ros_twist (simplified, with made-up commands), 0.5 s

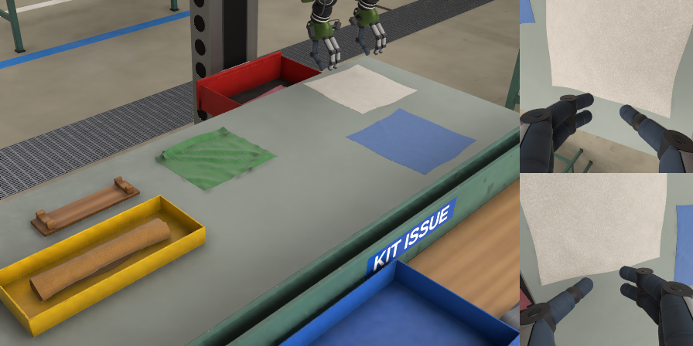R 431 -43 892, 39 -4 -92, 92 -7 39, 32, tips 0 -25 146, 12 24 146, -12 24 147. L 448 176 890, 39 -4 -92, -92 7 -39, 32, tips 0 25 145, 12 -24 146, -12 -24 146. Base. Camera 1651 -1557 1724, -59 59 -54, 70 72 2

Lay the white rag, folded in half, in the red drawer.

right_twist: {linear: {x: 0.000, y: -0.005, z: 0.000}, angular: {x: 0.00, y: 0.00, z: 0.00}}
right_gripper: {position: 0.031}
right_thumb: {thumb_x: 0.000, thumb_y: 0.000, thumb_z: 0.000}
right_index: {index_x: 0.000, index_y: 0.000, index_z: 0.000}
right_middle: {middle_x: 0.000, middle_y: 0.000, middle_z: 0.000}
left_twist: {linear: {x: 0.000, y: -0.006, z: 0.001}, angular: {x: 0.00, y: 0.00, z: 0.00}}
left_gripper: {position: 0.032}
left_thumb: {thumb_x: 0.000, thumb_y: 0.000, thumb_z: 0.000}
left_index: {index_x: 0.000, index_y: 0.000, index_z: 0.000}
left_middle: {middle_x: 0.000, middle_y: 0.000, middle_z: 0.000}
cmd_vel: {linear: {x: 0.000, y: -0.001}, angular: {z: 0.000}}
